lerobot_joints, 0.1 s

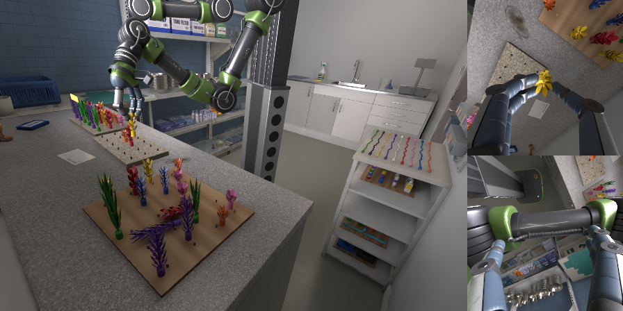R joints 0 79 129 0 111 0, 258 -222 1550, 0 0 -100, 100 0 0, 126, tips 0 -75 146, 12 74 147, -12 74 147. L joints 0 18 113 -30 -102 -140, 564 275 1111, 1 -3 -100, 59 81 -2, 18, tips 0 17 144, 12 -18 146, -12 -17 146. Torso joints 745. Base. Camera 558 1020 1324, -40 -80 -45, -91 41 6
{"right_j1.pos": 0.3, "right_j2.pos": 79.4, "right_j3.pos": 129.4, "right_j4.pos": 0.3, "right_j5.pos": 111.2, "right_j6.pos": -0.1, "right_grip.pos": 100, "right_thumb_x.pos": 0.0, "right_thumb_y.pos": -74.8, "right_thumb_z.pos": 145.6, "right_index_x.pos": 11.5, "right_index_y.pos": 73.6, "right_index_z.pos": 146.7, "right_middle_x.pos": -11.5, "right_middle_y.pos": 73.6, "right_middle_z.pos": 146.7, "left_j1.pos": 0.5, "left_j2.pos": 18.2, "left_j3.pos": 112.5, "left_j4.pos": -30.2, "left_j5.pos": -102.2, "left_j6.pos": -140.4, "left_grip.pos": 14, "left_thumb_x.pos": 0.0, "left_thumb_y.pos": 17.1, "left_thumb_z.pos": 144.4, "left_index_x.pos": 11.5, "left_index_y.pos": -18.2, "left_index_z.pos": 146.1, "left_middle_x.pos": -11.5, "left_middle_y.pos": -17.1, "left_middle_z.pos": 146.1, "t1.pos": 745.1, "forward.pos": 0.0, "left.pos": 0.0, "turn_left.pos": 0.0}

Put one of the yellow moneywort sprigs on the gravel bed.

{"right_j1.pos": 0.4, "right_j2.pos": 79.4, "right_j3.pos": 129.4, "right_j4.pos": 0.3, "right_j5.pos": 111.2, "right_j6.pos": -0.2, "right_grip.pos": 100, "right_thumb_x.pos": 0.0, "right_thumb_y.pos": -74.8, "right_thumb_z.pos": 145.6, "right_index_x.pos": 11.5, "right_index_y.pos": 73.6, "right_index_z.pos": 146.8, "right_middle_x.pos": -11.5, "right_middle_y.pos": 73.6, "right_middle_z.pos": 146.8, "left_j1.pos": -8.4, "left_j2.pos": 18.0, "left_j3.pos": 112.3, "left_j4.pos": -32.8, "left_j5.pos": -104.9, "left_j6.pos": -135.6, "left_grip.pos": 2, "left_thumb_x.pos": 0.0, "left_thumb_y.pos": 12.6, "left_thumb_z.pos": 142.9, "left_index_x.pos": 11.5, "left_index_y.pos": -14.4, "left_index_z.pos": 145.2, "left_middle_x.pos": -11.5, "left_middle_y.pos": -13.3, "left_middle_z.pos": 145.0, "t1.pos": 745.1, "forward.pos": 0.0, "left.pos": -0.1, "turn_left.pos": 0.0}
